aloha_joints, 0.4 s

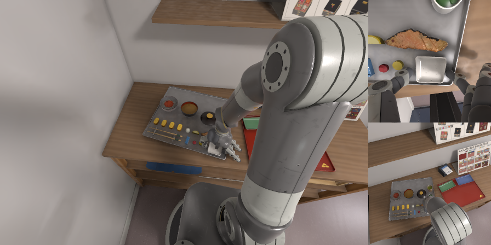R joints -18 17 -5 141 -3 26 101, 386 76 27, 0 0 -100, -14 -99 0, 80, tips 0 -53 176, 30 123 159, 0 51 178, -30 125 157. Torso joints 748. Base. Camera 11 170 767, 56 11 -82, 19 -98 0
[-0.307, 0.295, -0.083, 2.461, -0.049, 0.451, 1.763, 0.53, 0.000, -0.053, 0.176, 0.030, 0.123, 0.159, 0.000, 0.051, 0.178, -0.030, 0.125, 0.157, 0.748, 0.000, 0.000, 0.000]

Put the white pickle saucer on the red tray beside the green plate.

[-0.303, 0.300, -0.080, 2.461, -0.042, 0.442, 1.757, 0.44, 0.000, -0.043, 0.176, 0.030, 0.125, 0.157, 0.000, 0.046, 0.179, -0.030, 0.125, 0.157, 0.748, 0.000, 0.000, 0.000]
